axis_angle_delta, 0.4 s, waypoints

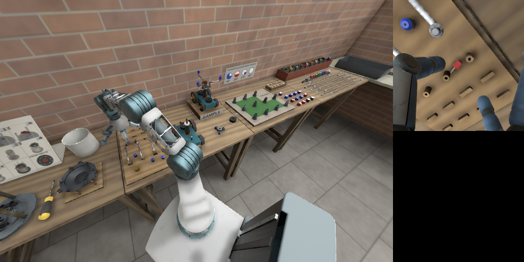R 661 -84 939, 0 0 -100, 92 -40 0, 78, tips 0 -39 160, 124 0 138, 0 58 164, -124 0 138. Base. Head -54 46. Camera -13 98 1560, 40 -56 -72, -81 -59 0

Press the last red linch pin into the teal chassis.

gripper: 5.3; thumb: 0.0 0.6 -0.3; index: 0.0 0.0 0.0; middle: 0.0 -1.9 -0.3; ring: 0.0 0.0 0.0
base: 0.0 0.0 0.0
